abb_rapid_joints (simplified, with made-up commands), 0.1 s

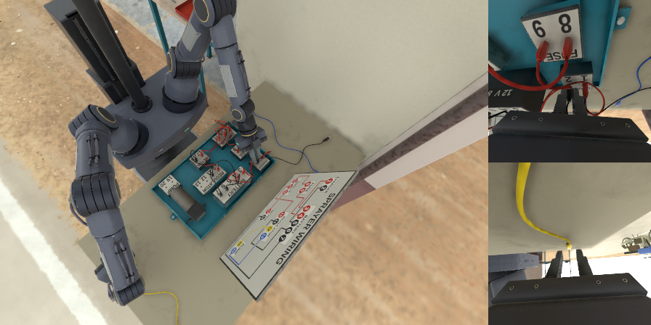R joints 9 60 -37 70 -16 95 -29, 345 -454 29, -84 -5 -55, 6 -100 0, 26. L joints -24 31 -24 120 15 -1 -28, 505 154 69, 54 -14 -83, 25 97 0, 10. Torso joints 470. Base. Camera 689 -186 946, -22 31 -93, 73 68 5
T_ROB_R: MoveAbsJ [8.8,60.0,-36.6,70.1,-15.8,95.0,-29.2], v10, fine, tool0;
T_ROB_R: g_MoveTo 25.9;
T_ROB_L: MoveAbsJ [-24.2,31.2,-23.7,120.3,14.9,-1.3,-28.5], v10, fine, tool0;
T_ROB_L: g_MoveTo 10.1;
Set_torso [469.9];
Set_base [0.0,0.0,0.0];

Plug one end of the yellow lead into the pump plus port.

T_ROB_R: MoveAbsJ [9.2,60.4,-36.5,69.9,-15.4,94.9,-28.9], v20, fine, tool0;
T_ROB_L: MoveAbsJ [-22.9,32.0,-22.6,120.2,14.7,-2.4,-28.5], v60, fine, tool0;
T_ROB_L: g_MoveTo 0.0;
